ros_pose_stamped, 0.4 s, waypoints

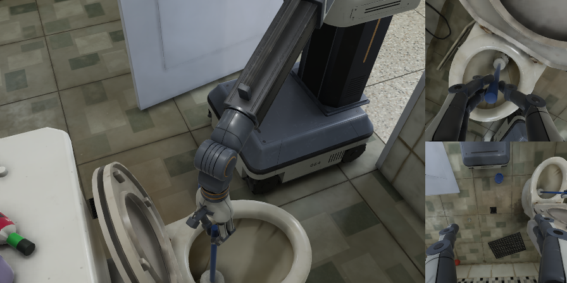R 593 86 935, 0 0 -100, 0 100 0, 126, tips 0 -75 146, 12 74 147, -12 74 147. L 581 566 528, 6 10 -99, 43 -90 -7, 3, tips 0 10 145, 12 -11 147, -12 -10 146. Camera 758 972 1377, -25 -60 -76, -92 39 0
right_pose: {position: {x: 0.5928, y: 0.0861, z: 0.9351}, orientation: {x: 0.000, y: -1.000, z: 0.001, w: 0.001}}
right_gripper: {position: 0.1261}
right_thumb: {thumb_x: 0.0000, thumb_y: -0.0749, thumb_z: 0.1456}
right_index: {index_x: 0.0115, index_y: 0.0736, index_z: 0.1467}
right_middle: {middle_x: -0.0115, middle_y: 0.0736, middle_z: 0.1467}
left_pose: {position: {x: 0.5809, y: 0.5656, z: 0.5281}, orientation: {x: -0.975, y: -0.217, z: -0.039, w: 0.044}}
left_gripper: {position: 0.0034}
left_thumb: {thumb_x: 0.0000, thumb_y: 0.0105, thumb_z: 0.1447}
left_index: {index_x: 0.0115, index_y: -0.0106, index_z: 0.1466}
left_middle: {middle_x: -0.0115, middle_y: -0.0095, middle_z: 0.1463}

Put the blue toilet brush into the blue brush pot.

right_pose: {position: {x: 0.5927, y: 0.0860, z: 0.9351}, orientation: {x: 0.000, y: -1.000, z: 0.000, w: 0.000}}
left_pose: {position: {x: 0.5802, y: 0.5653, z: 0.5560}, orientation: {x: -0.974, y: -0.217, z: -0.039, w: 0.044}}
left_gripper: {position: 0.0000}
left_thumb: {thumb_x: 0.0000, thumb_y: -0.0116, thumb_z: 0.1325}
left_index: {index_x: 0.0115, index_y: 0.0083, index_z: 0.1376}
left_middle: {middle_x: -0.0115, middle_y: 0.0070, middle_z: 0.1377}
